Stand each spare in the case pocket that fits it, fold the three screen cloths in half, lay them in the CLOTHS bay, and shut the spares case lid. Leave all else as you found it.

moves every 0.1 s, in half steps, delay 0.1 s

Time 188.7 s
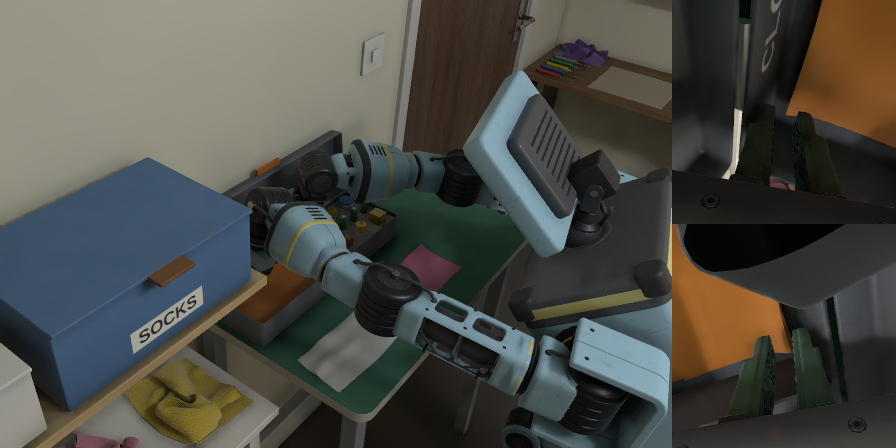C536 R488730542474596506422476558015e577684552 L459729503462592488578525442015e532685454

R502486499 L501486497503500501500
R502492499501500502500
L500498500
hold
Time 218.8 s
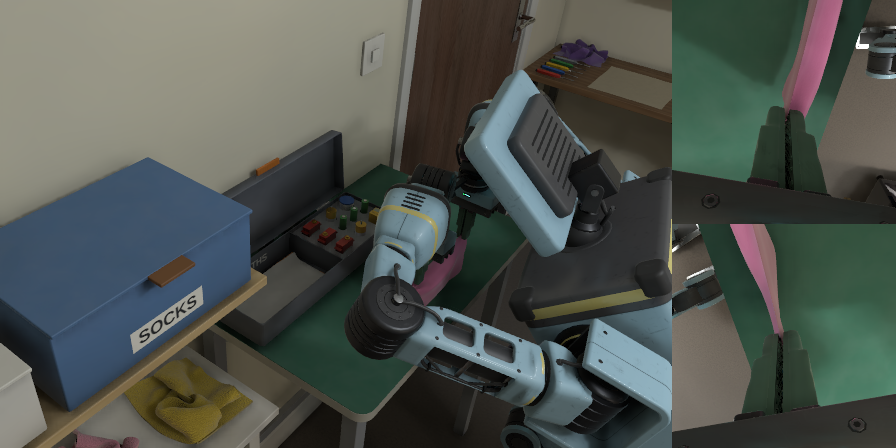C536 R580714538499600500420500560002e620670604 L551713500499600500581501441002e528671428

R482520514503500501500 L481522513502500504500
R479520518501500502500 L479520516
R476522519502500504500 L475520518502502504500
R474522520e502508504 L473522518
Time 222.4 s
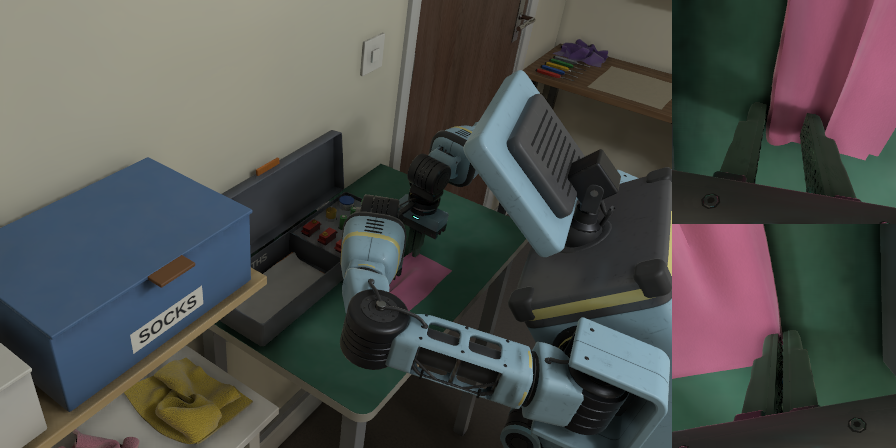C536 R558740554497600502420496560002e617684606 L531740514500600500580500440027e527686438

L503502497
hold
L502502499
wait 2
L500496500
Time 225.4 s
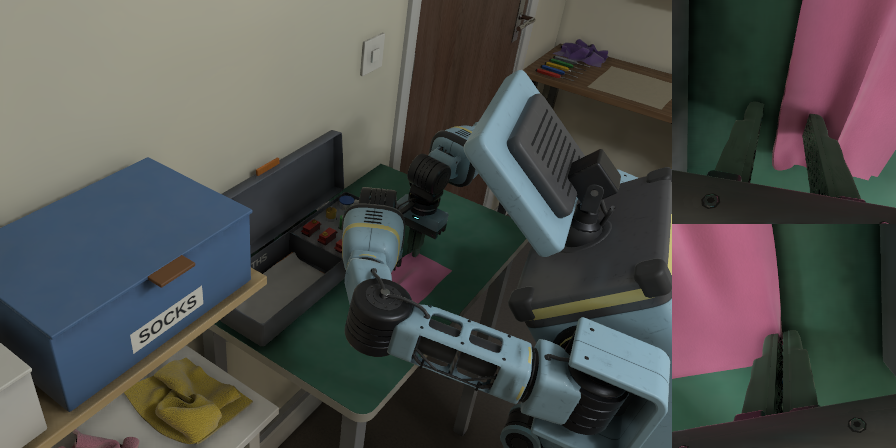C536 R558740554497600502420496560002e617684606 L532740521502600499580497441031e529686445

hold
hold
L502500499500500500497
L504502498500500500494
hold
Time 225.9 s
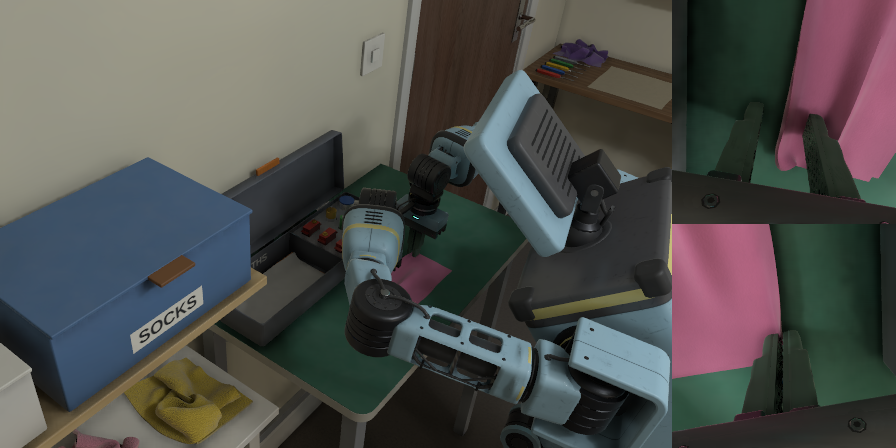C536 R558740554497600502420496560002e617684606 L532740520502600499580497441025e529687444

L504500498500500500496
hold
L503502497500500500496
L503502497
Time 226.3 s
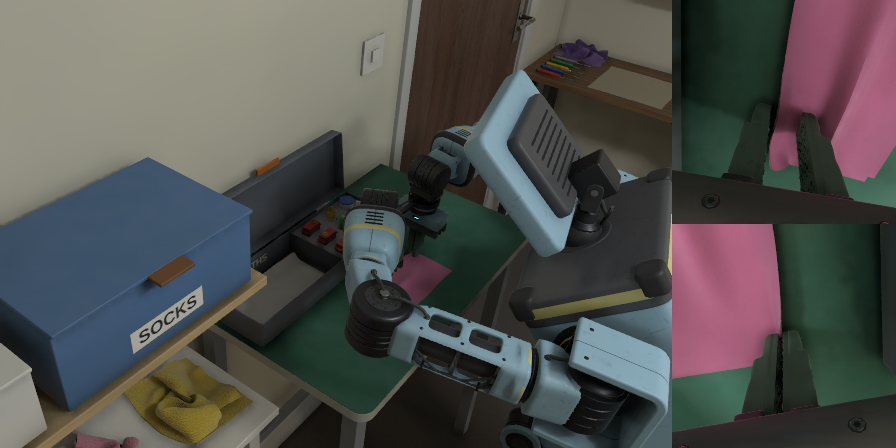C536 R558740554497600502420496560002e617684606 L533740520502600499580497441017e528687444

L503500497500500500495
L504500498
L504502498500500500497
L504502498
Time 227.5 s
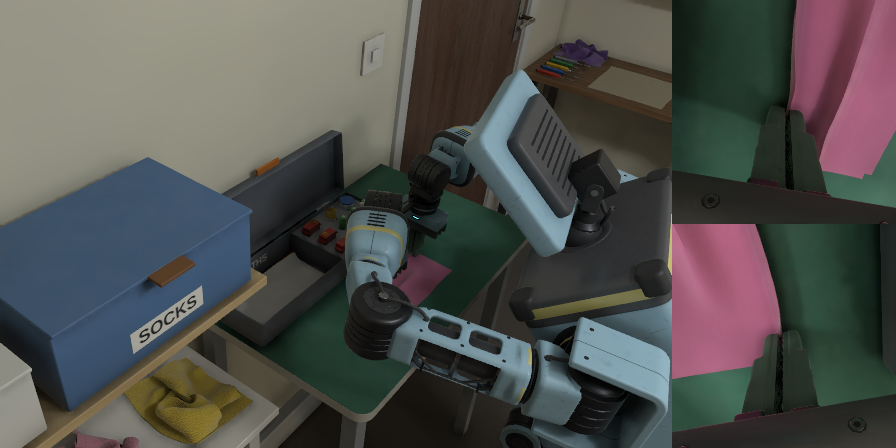C536 R558740554497600502420496560002e617684606 L535740518503600498580497441002e528687443

hold
hold
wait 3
R500496500 L500496500501500502500
R500490500499500498500 L498492501
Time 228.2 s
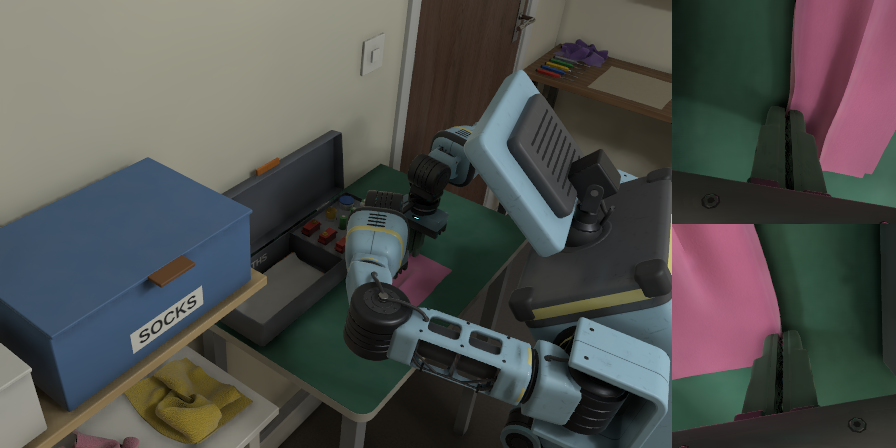C536 R558739554497600502420496560002e617684606 L535740518502600498580497441002e528686443

R500486500498500496500 L498486501502500504500
R500482500498500495500 L498484501
R502474499 L498478501503500501500
R504468498 L498470501503500501500
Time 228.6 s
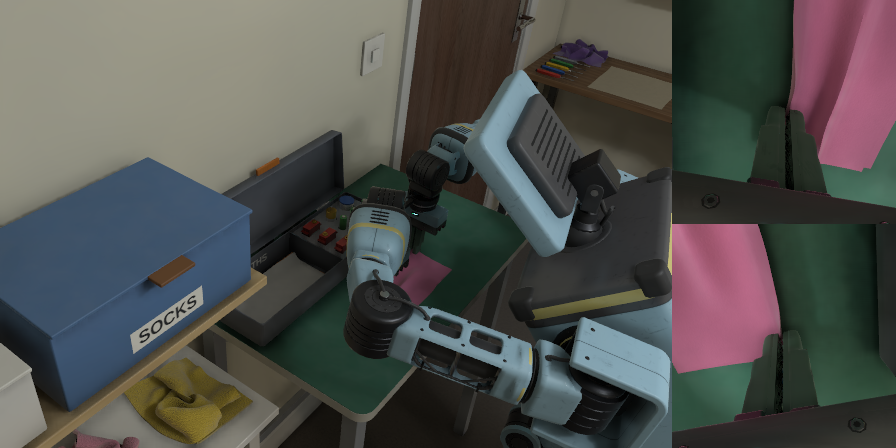C536 R558735554500600500420500560002e616682605 L535736519501600500580499441002e528685442

R503462497 L500462500e504472498
R504458498 L500458500
R505458498 L498458501
R503458497 L497458499
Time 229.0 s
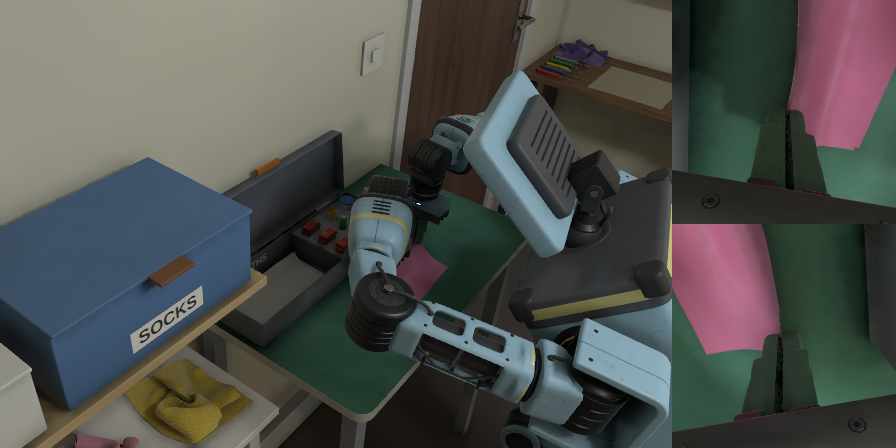C536 R559727554500600500420499560002e617679605 L535728519500600500580500440002e529679442

R499458494e499472492 L497456499
R499458492 L496458495
R494460487501500502500 L493458490499500503500
R490462482 L489460485500500504500
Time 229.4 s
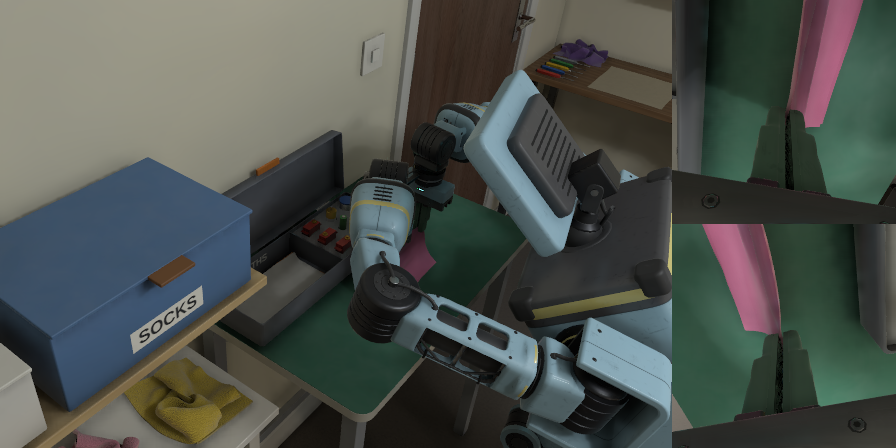C536 R559718552499600501420499560002e616674603 L534718517500600500580500440002e530675442

R485462480502500504500 L486460482501500506500
R481466476502500505500 L481464478501500506500
R476474469501500506500 L476470471499500507500
R468482462501500506500 L469478465496498506500
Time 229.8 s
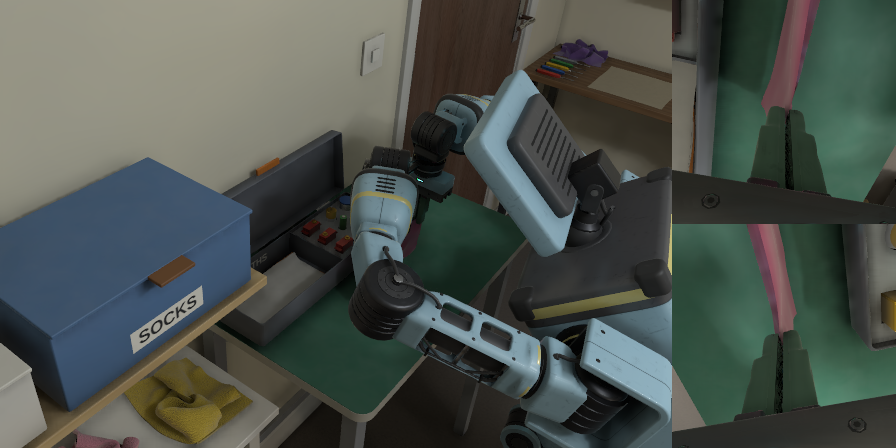C536 R556711548497600502420496560002e612670598 L531711514496600501580504440002e530671437

R461492456 L462488458497498508500e496488462
R458498453502500504500e460486459 L455496452497500508500e493492455
R455500452502500505500e462486458 L454500450497500508500e493498455
R455500452501500508500e462492458 L454500450497500508500
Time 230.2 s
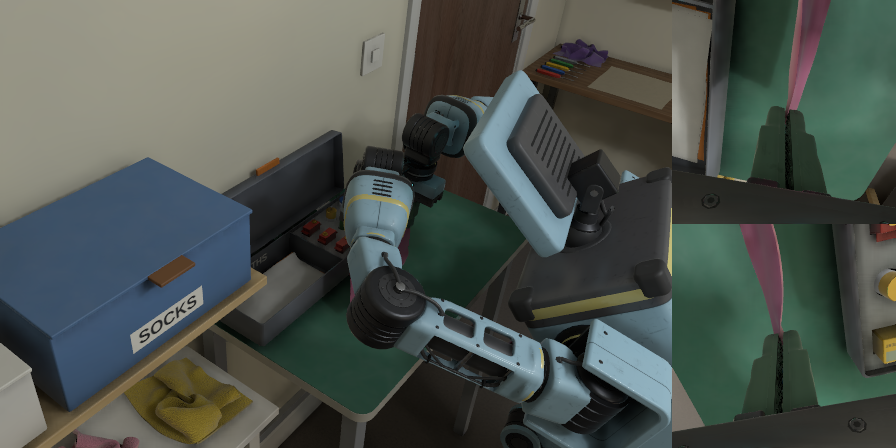C536 R547709538493600502420493560002e603667590 L522709504490600498580507441002e529670429

R457502451501500506500e464494457 L454502450495498509500
R457500451501500506500 L454500450495498509500
R455498452 L456498449498500510500
R457500451500498504500 L456500449498500510500
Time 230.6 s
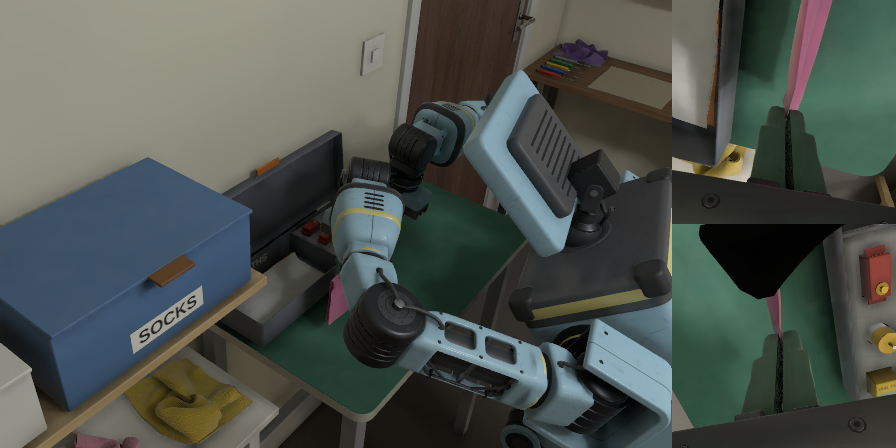C536 R538709528489599503420489560002e595666580 L513709493484599495580510441002e528670419

R457502451501498506500 L454502450495498509500
R458502453501500506500 L455500452495498509500
R463500460501500506500 L462500458497500508500e503498466
R471498469 L470500467498500505500
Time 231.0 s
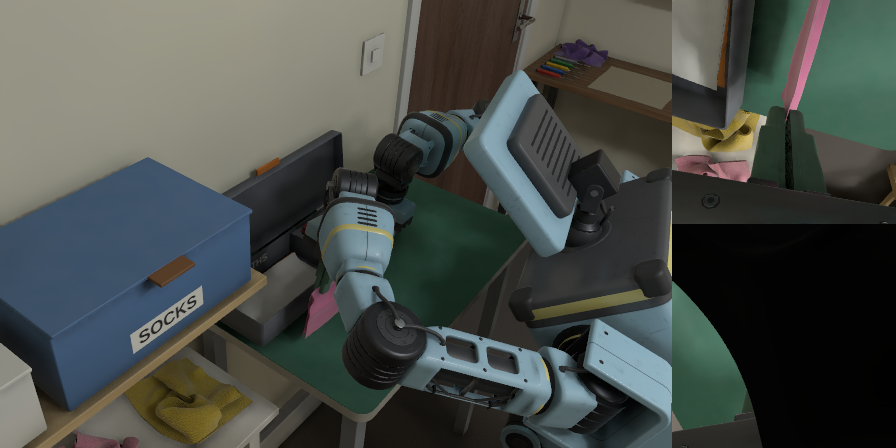C536 R528710517486599503420487559002e588666570 L503709483478597493580514442002e528671412

R485500485 L484498483
hold
R501500502 L500500500
hold
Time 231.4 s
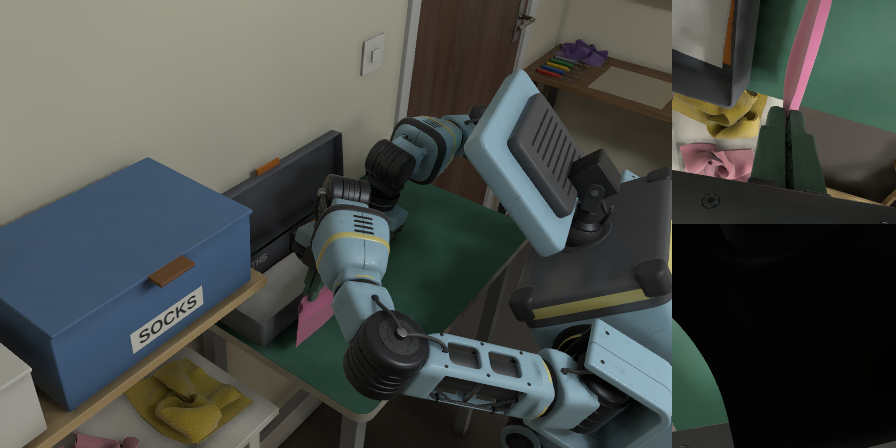C536 R525710514484599504421485559002e587667567 L500709480476597492580515441002e528671410

hold
hold
hold
hold
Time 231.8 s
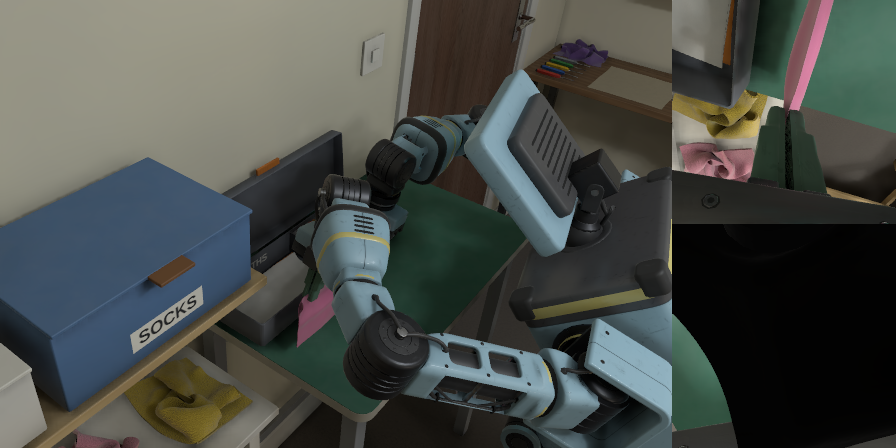C536 R526709514484599504421485559002e587667567 L500709479476597492580515441002e528671410

hold
hold
R492504506503500501500 L492504506501500502500
R484508514503500503500 L483508512502500504500
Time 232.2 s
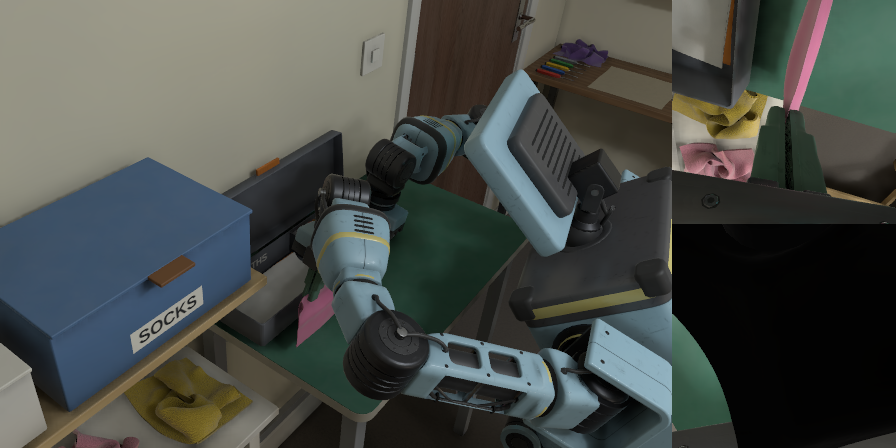C536 R524710515484599505421484559002e587667567 L499709480476597493580516442002e528671410

R476512519504500505500 L475514518502500505500
R470514522502500505500 L469514520503500507500
R468514523502500505500e497504497 L468514523505500507500
R468514523505500507500e498500496 L468514523505500507500
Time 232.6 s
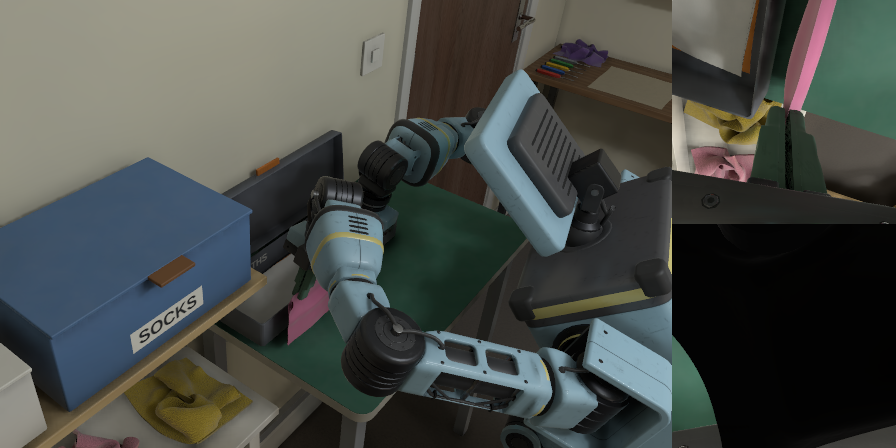C536 R518713520480598507421480558002e586668567 L493713485472596495579520442002e527673414

R468514523505500507500 L468516523505500507500
R468516523505500507500 L467514523503500507500
R470518522 L470516522502500505500
R471516519502500504500 L471516519
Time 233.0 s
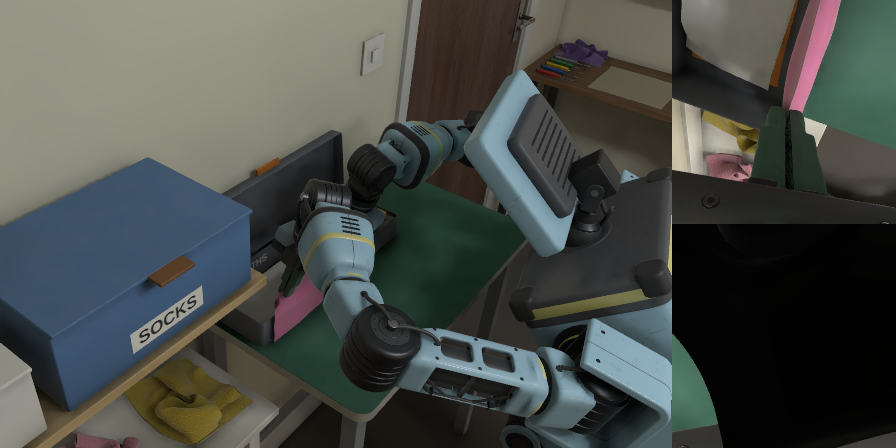C536 R512716524477597510422476558002e585670566 L487715489468595497578524443002e526675418

R471516519502500504500 L473516518503500503500e498504521
R474516520 L474516520e501502517
R476516519503500501500 L474516520
R474518520 L474518520501500502500
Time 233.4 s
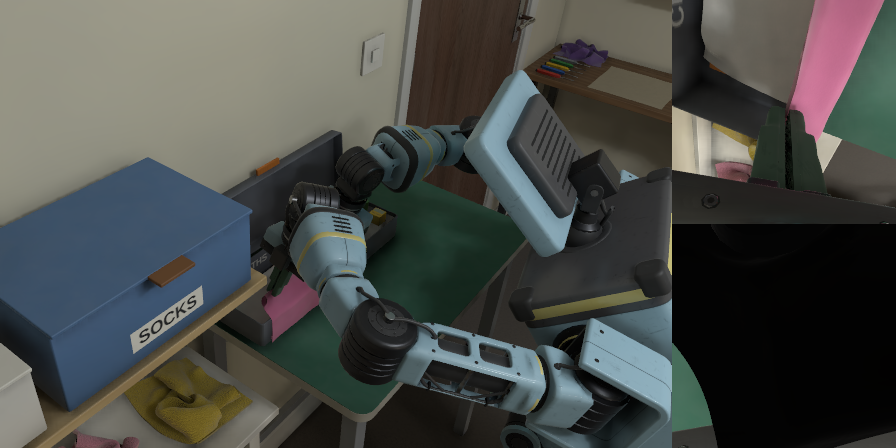C536 R507719528476596511422474557002e584673565 L481719493467595498578526443002e526677423

R473516518502502504500 L475516518
R475518518 L475518518501500502500
R477516517501500502500 L477516517
R479516516 L479516516
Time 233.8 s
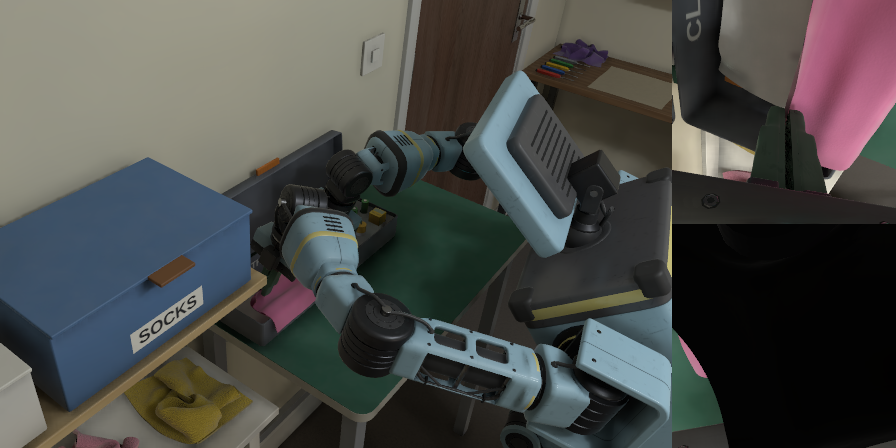C536 R501723532475596511423473558002e582676563 L476723497467594499578527443002e526679428

R480516515 L480516515
R480516515500500500500 L480518515
R480516515 L480516515
R482516514 L480516515
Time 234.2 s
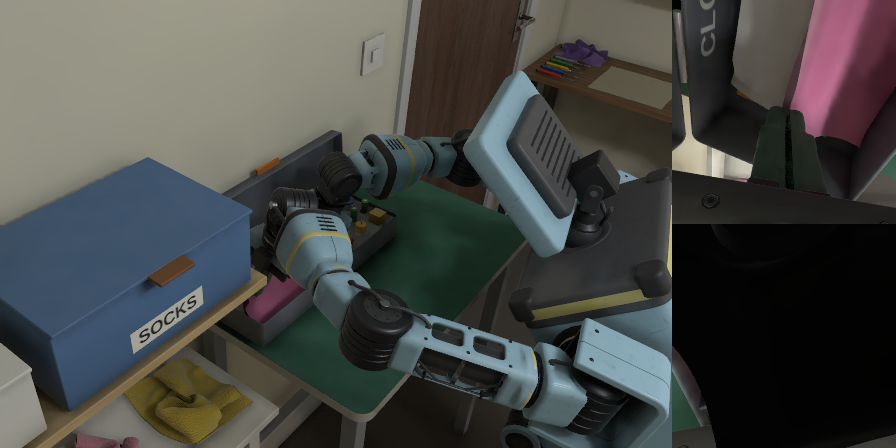C536 R497727535475596511423473558002e581679561 L472726500467594499578527443002e526682434

R482516514499500498500e495504485 L482516514
R481516513e491508480 L483518512497500499500
R482516510e493512484 L483518512
R485520511499500498500 L483520512499500498500
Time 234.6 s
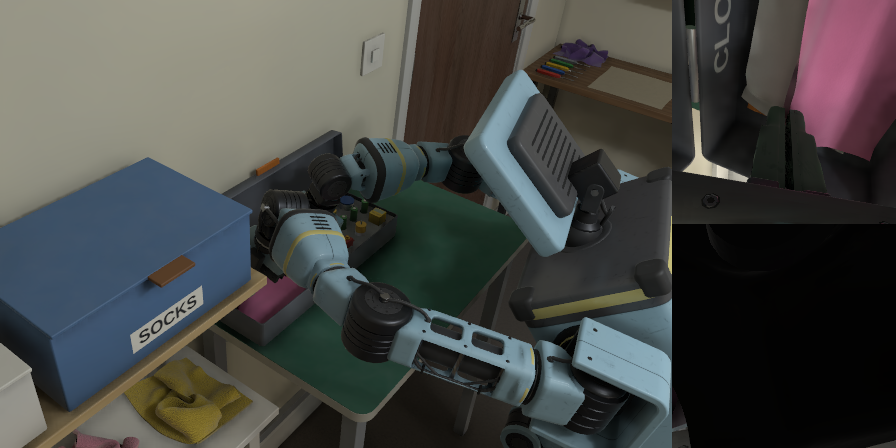C536 R493730538476596511423474558002e579681558 L468730503467595498578526443002e528684440

R485520511 L483518512
R485520511497500499500 L485518511499500498500
R487516510 L489514509
R492512506 L492512508
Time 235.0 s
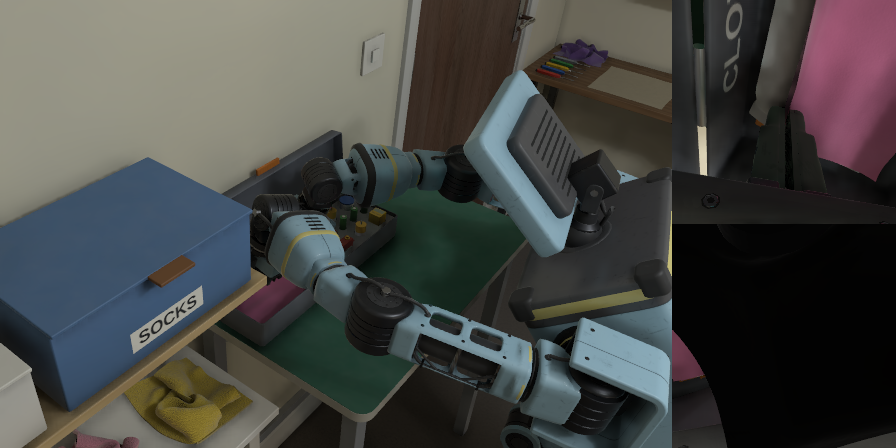C536 R490735541477597509422476558002e578685554 L464734505469595497578524443002e529686446

R495506504
L498502501
R500500500
hold
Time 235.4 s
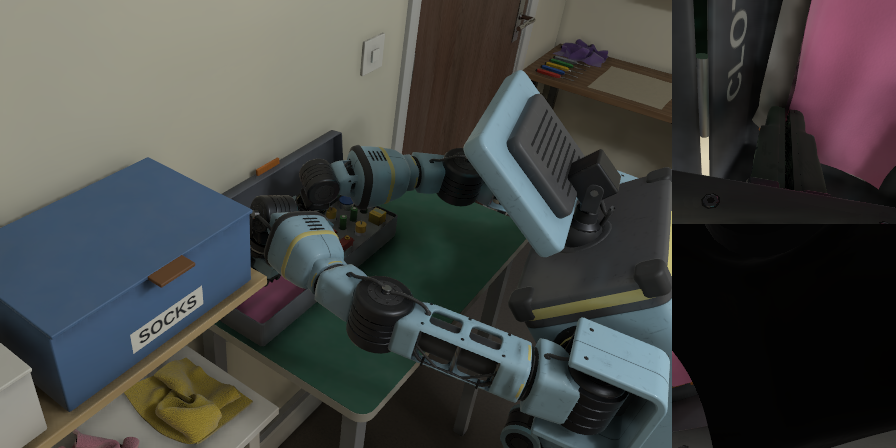C536 R490735541477597509422476558002e578685553 L464735506469595498578524443002e529687447

R500500500499500498500
R500500500499500498510 L500500500499500498510
R498500501500500500504 L498500501499500498504
R498498501 L499500503500502500507
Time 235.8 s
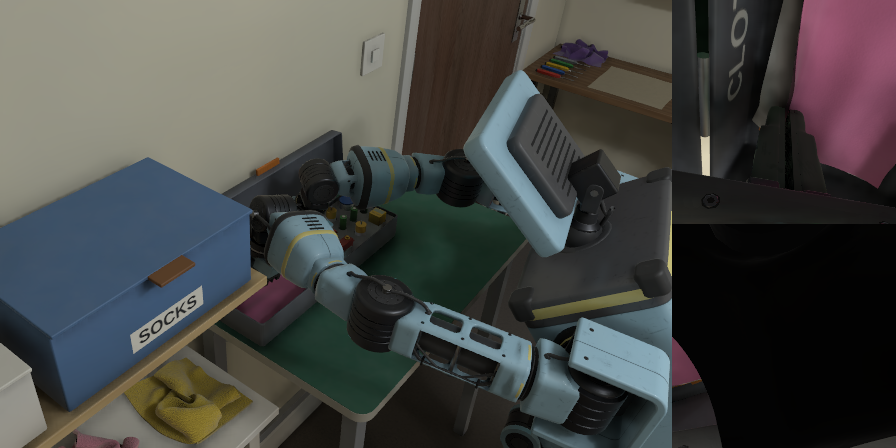C536 R489735541477597509422476558003e577686552 L464735506469595497578523443002e530687448

R498498501 L498498501
R496496502500500500510 L496498502500500500510
L496498502
R497498503500500500508 L497498503500500500507
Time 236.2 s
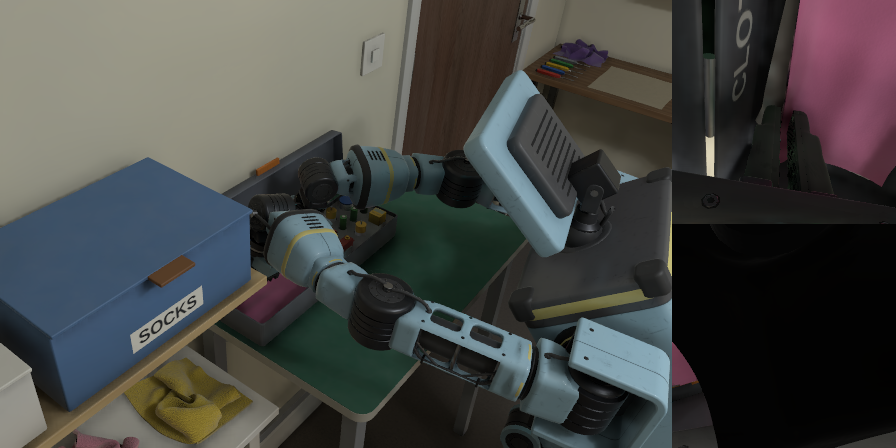C536 R489735541477597509422476558015e577686551 L463734506469595497578524442015e530687449

R497494503 L497494503
R495490502 L495490504
R495486504 L495486504
R495484502 L495482504
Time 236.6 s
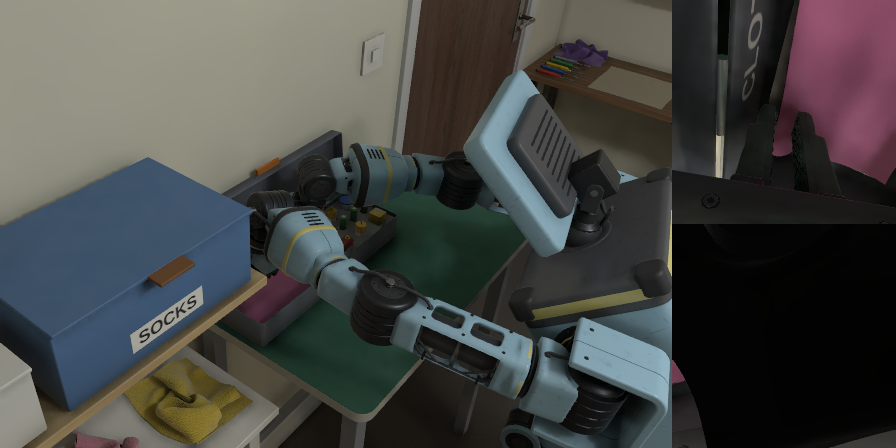C536 R488732542477597509422476558015e577685549 L462732507469595497578524442015e531686452

R495482504 L495480504
R498480501500500500503 L496480502501500502503
R500480500503500501500 L500480500
R502480499 L503478497501500502500
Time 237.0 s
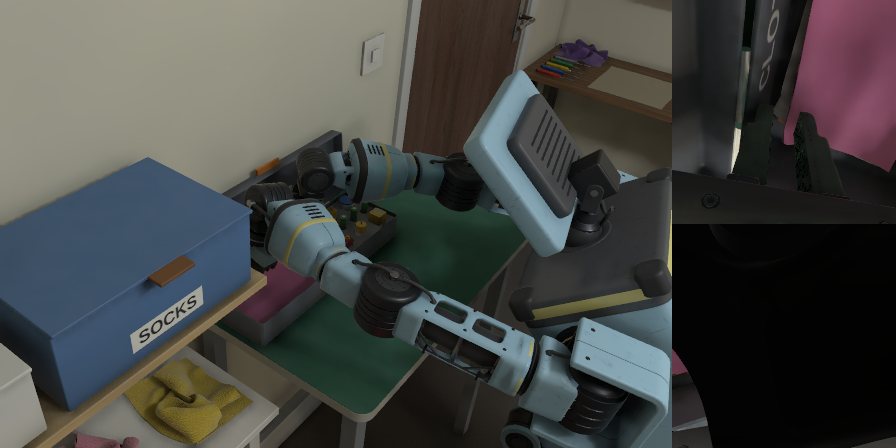C536 R488728542477597510422475558018e576683546 L462728507469595498578525442018e532684453

R504482498501500502500 L503480497501500502500
R502484499501500502500 L501486497
hold
hold
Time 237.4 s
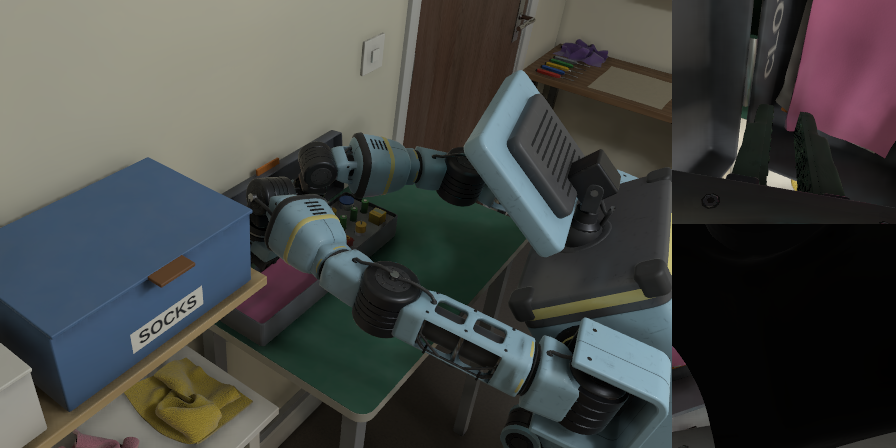C536 R488725542476596510422474558018e577682547 L462725507468595498578525442018e532683452

L500500500
L500500500501500502500
hold
hold
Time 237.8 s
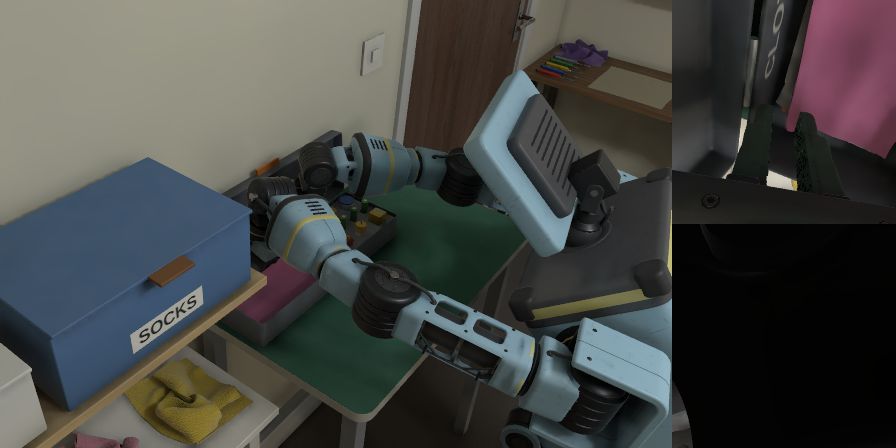C536 R488725542476597510422474558018e577682547 L462725507467594499578526443018e531683451

R508486494503498501500 L508490494499500498500
R517468488504494500500 L517480488
R526452484506492499500 L523470483
R527446482506488499506 L529466481499500498500
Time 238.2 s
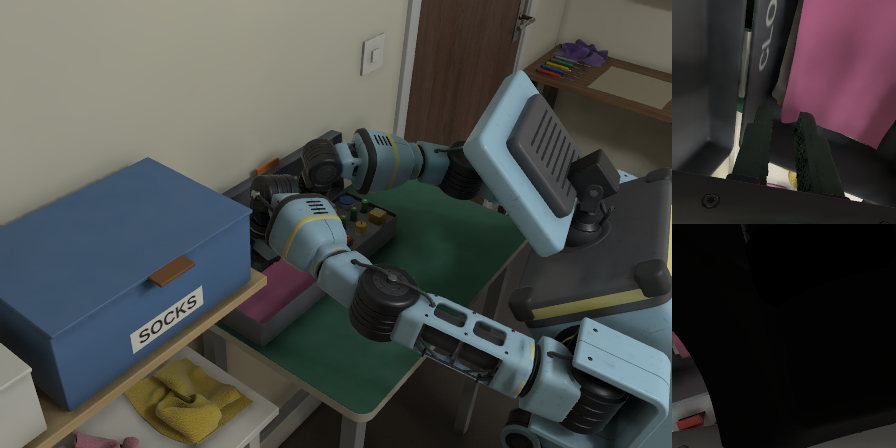C536 R492718539475596513420472553018e579678552 L466720504468595498578525442018e530681446

R523448488511482500500e513460514 L532468477498500496500e490472458
R515454494517474499511 L536474473498500496506e492472453
R509458496520470500500 L542482466496500495500
R507458497520470500508 L546488465495500493510
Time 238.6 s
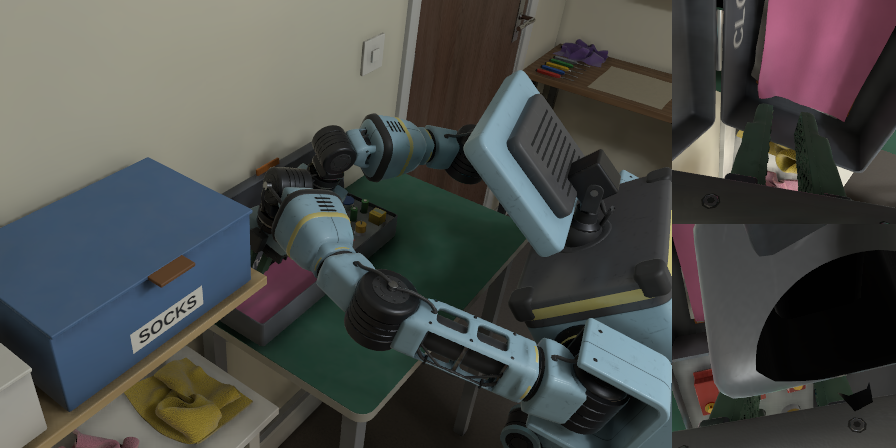C536 R495708538472594519412467533038e581670554 L475715498470595496578522442028e528676435

R506458499520470500500 L548492466497500493500
R504456500520468500508 L550492465498500495505
R504456498520468500500 L549492463498500495500
R504458498521470502508 L547492464498500495505
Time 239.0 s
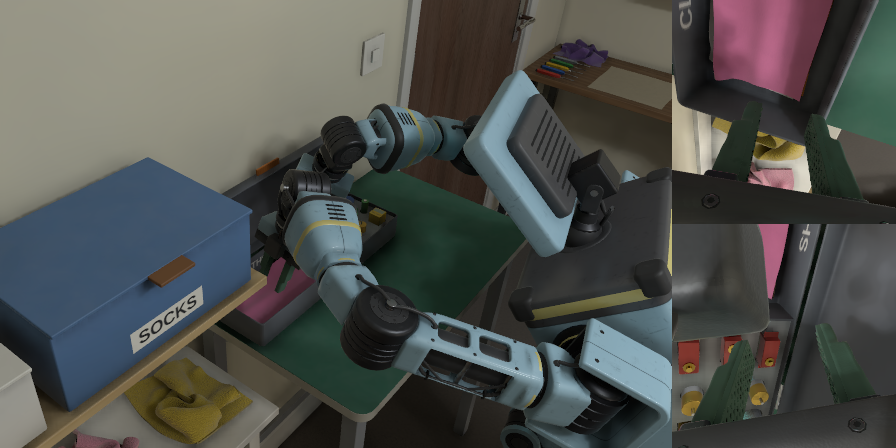C536 R496700538467591525407464509047e583665554 L484714491473596495579519441034e527675424

R504458498521470502500 L547494464497500493500e501490458
R504458500520470500508 L549494463495500493506
R501460502522470499500 L548490461495500493500
R495464504522470499507 L547490462498500495505
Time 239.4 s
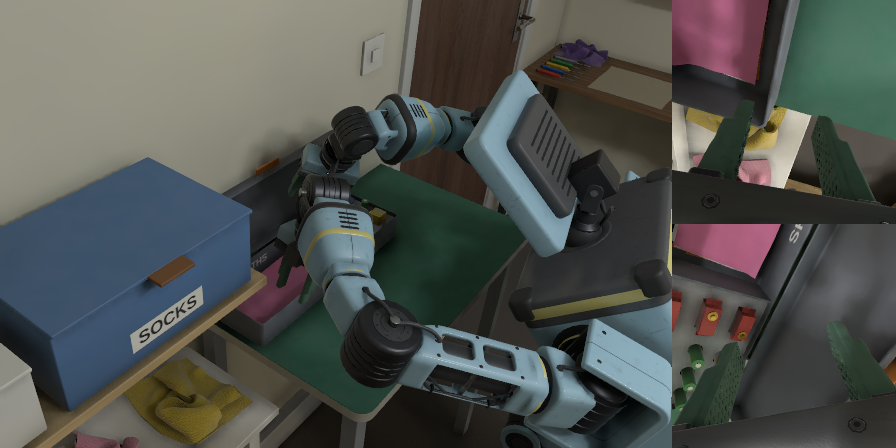C536 R496690538460586532409465479069e585660554 L496712482477597492579514441049e527673415

R490468507522470501500e510480498 L543490464499500494500
R488472512522472501506 L537490466500500496506
R487476515525472498500 L536490469502500495500
R483478516527474497506 L536488467503500497506
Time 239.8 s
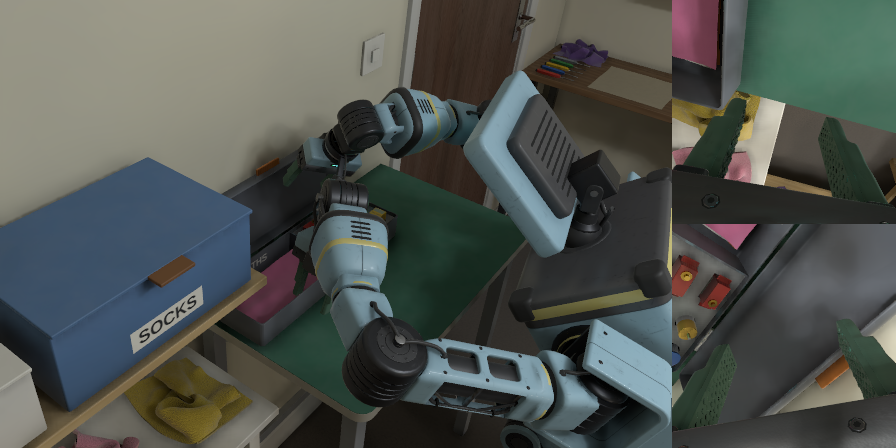C536 R494684540454581536415470457076e587657554 L503710476480598493580512441056e528673406

R479482516525474498500 L537488464503500497500e510492458
R476482519526476499507 L537488464503500497506
R475482522528476499500 L537488466
R473484518528474499506 L536488467500500496506
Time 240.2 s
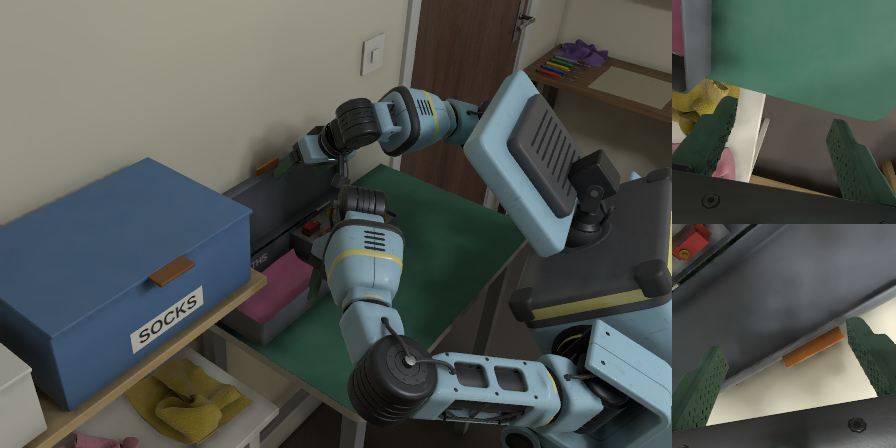C536 R489680544447574543424482437089e586657552 L511707468482598495580512441068e530672397

R471484519526474499500 L535488465502500495500
R474486520525476498504 L533488466502500495504
R477488517522478499500 L529488472
R483490512517482499500 L523492479501500497500
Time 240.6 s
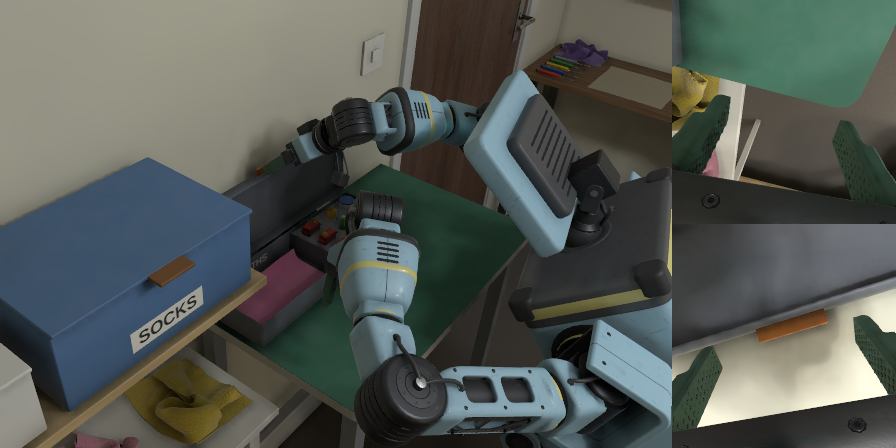C536 R483677548440566545437496422099e586658552 L518705462484599496580510441078e533672390

R491494508 L514496487
hold
hold
hold
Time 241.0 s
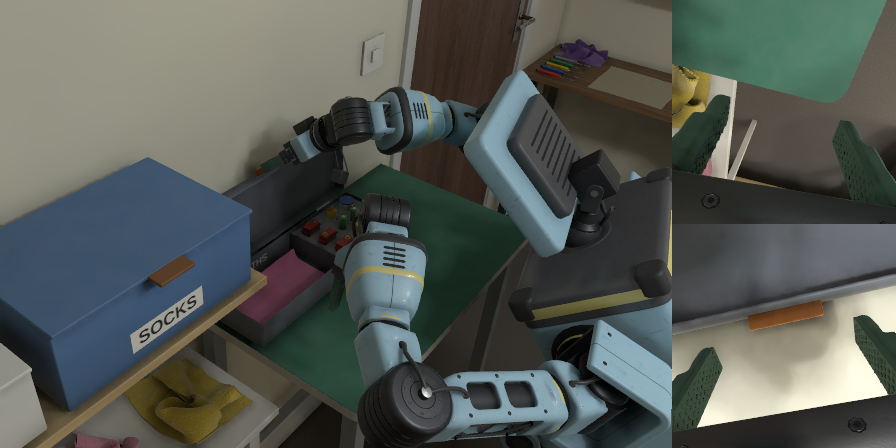C536 R482677549439565545440500420099e586658552 L520704460485599497580510441078e533672389

R493506505500500500497
R487512510500500500494
R481518513
R477520517500500500497
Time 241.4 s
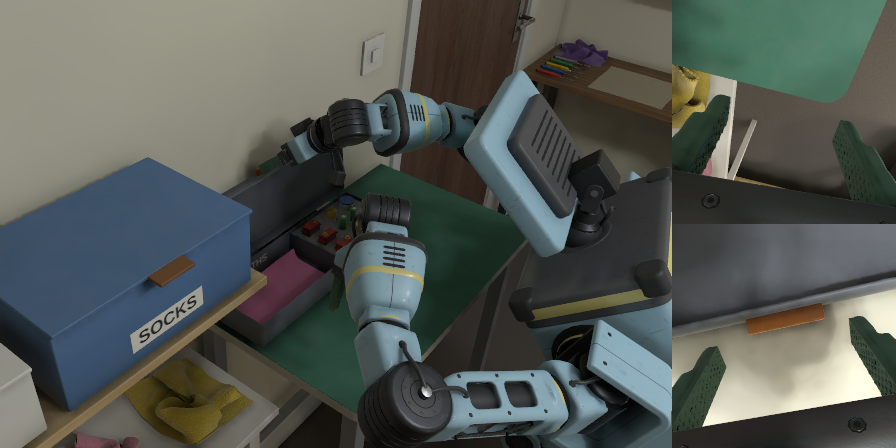C536 R479679551439565545440500420090e585660551 L520704460485599496580510441078e533672389

R477520517
R480520513
R485514511
R488512507
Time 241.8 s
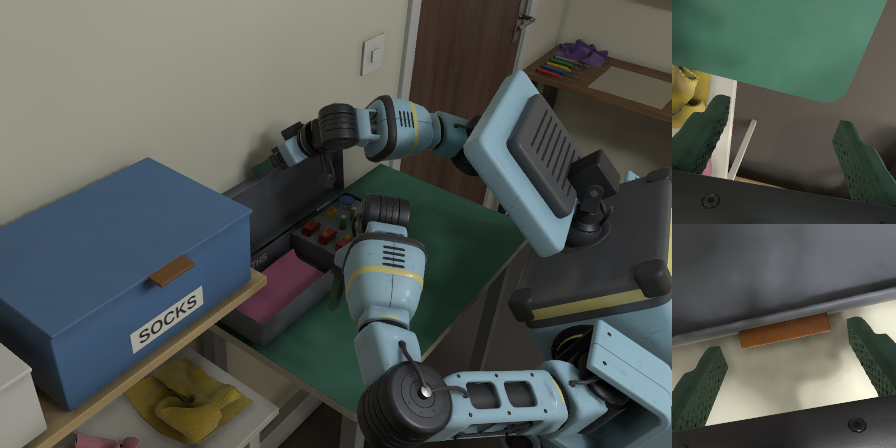C536 R476683554439565545440500420090e582664548 L520704460485599496580510441078e533672389

R492508506
R493506503501500502497
hold
R500502500500500500500
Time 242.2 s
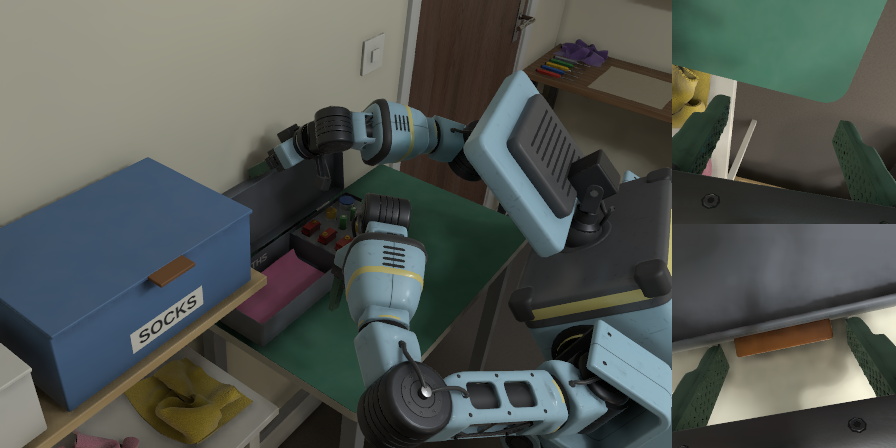C536 R474684554439564546440500420087e581666547 L520704460485599496580510441078e533672389

hold
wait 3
R498500501500500500497
R497500503
R496500502500500500497
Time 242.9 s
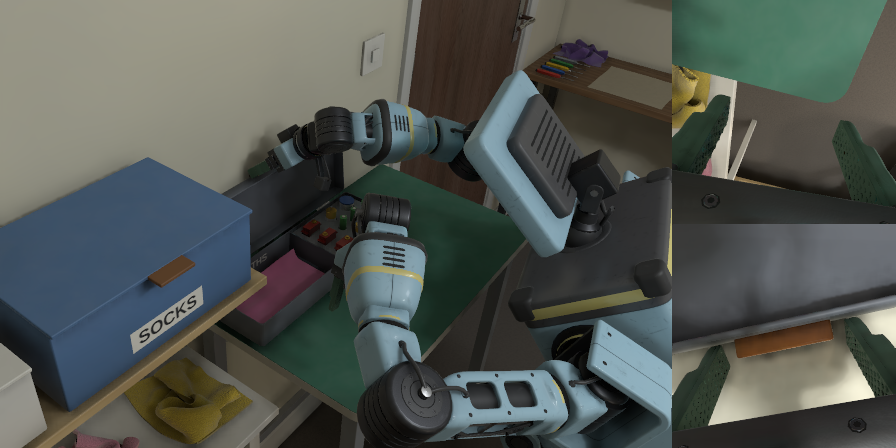C536 R474684555439564546440500420084e581666546 L520704460485599496580510441078e533672389

hold
R498500501500500500497
hold
R500500500500500500497
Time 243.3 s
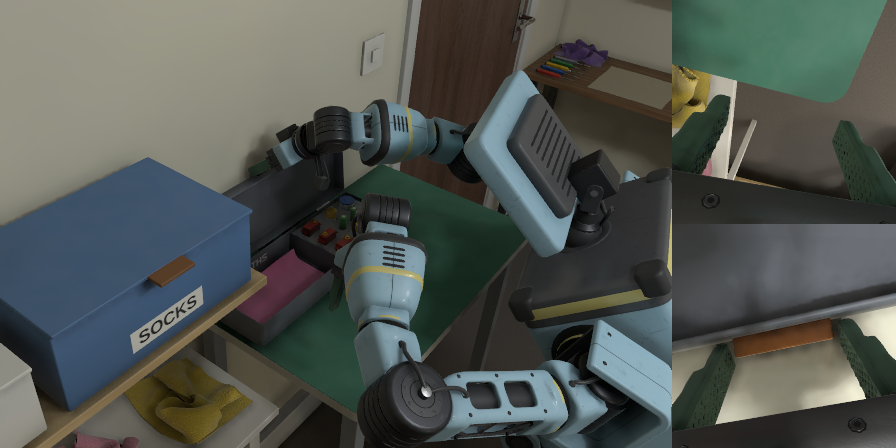C536 R474684555439564546440500420078e581666546 L520704460485599496580510441078e533672389

hold
R500500500500500500497
R500500500
R500500500500500500497
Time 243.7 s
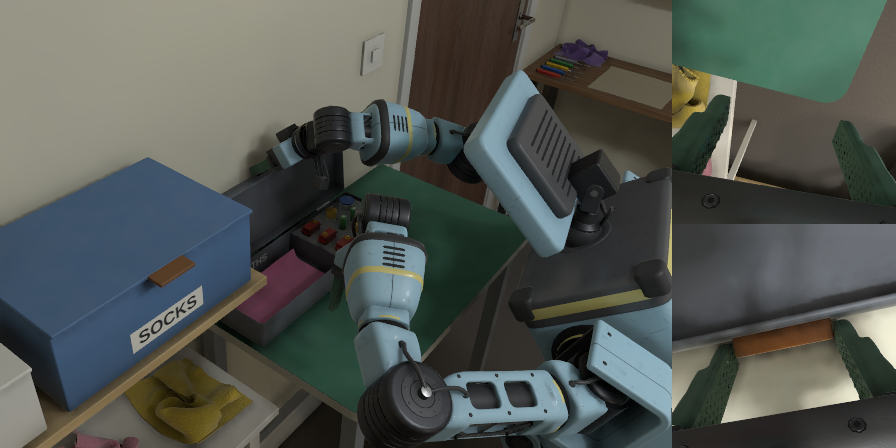C536 R474684555439565546440500420072e581666546 L520704460485599496580510441078e533672389

hold
R500500500500500500497
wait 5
R507498495
R515496489
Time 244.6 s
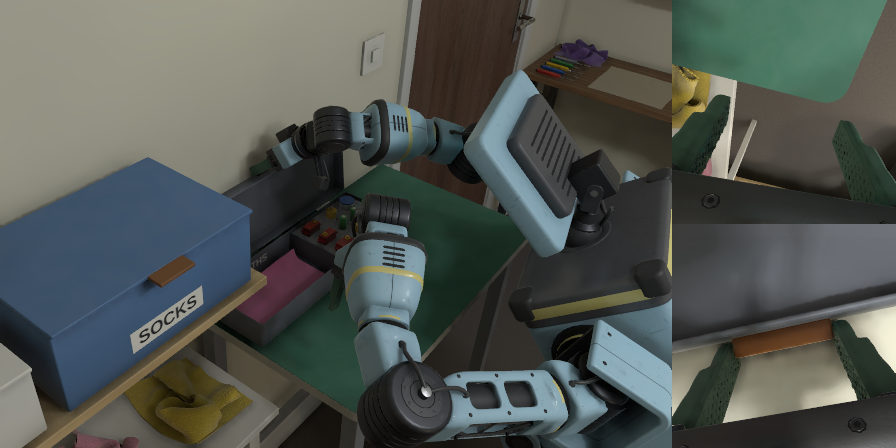C536 R474684555439564545440500420070e581666546 L520704460485599496580510441078e533672389

R523494483e517474528
R529494481e518470527 L500500500
R530496478
R530496478
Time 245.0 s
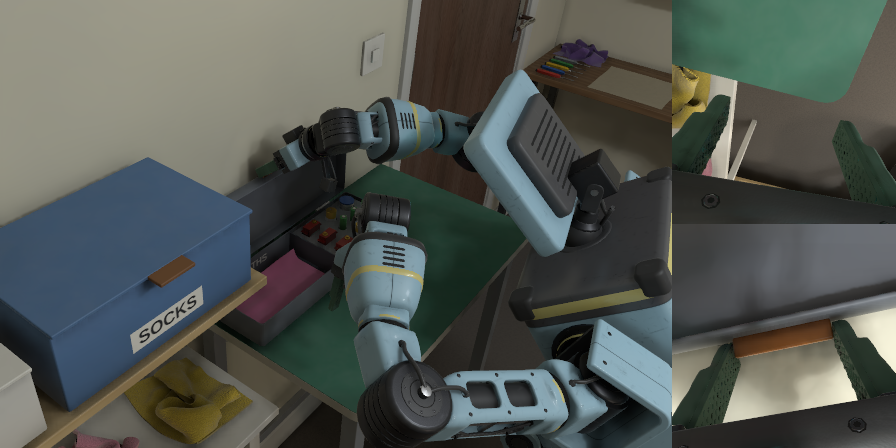C536 R479683551438564546440500420070e585661552 L520704460485599496580510441078e533672389

R530498478
R530500478
R530502478
R530502478
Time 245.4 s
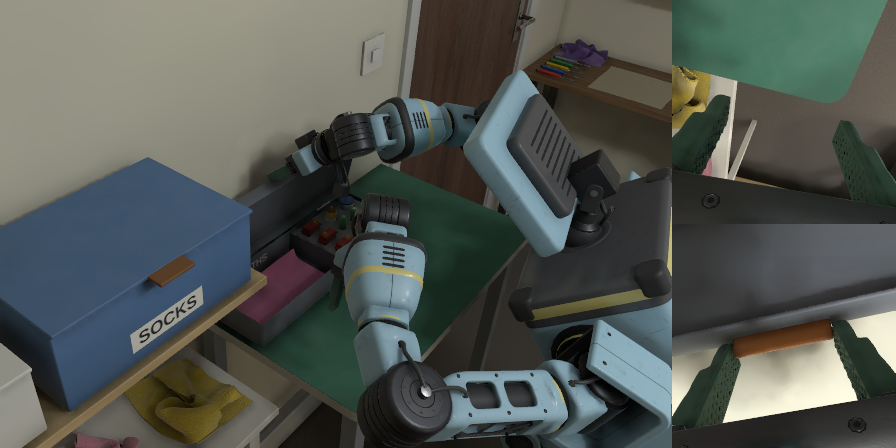C536 R485684546438564545440500420070e587657556 L520704460485599496580510441078e533672389

R530504478
R530506478
R531506480e505500515
R529508481e503506516
